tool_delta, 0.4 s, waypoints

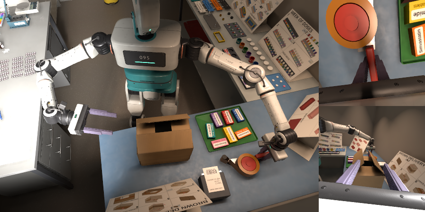R -219 781 411, 99 14 -9, -9 0 -100, 76. L 535 1058 354, 1 100 0, -22 0 98, 22. Base. Camera 1086, -1 84 54, 100 1 0

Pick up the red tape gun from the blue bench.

R500499499500500500500 L507503421500501483478 B500500500
